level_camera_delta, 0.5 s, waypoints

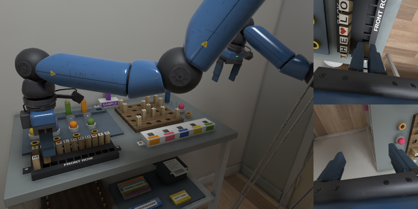R 310 227 906, -13 98 12, -87 -6 -50, 94. L -265 338 470, 0 100 0, 49 0 -87, 14. Base. Camera 1255, 2 38 93, 100 -6 0

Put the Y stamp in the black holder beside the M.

R500500500 L498504499500500500486 B500500500
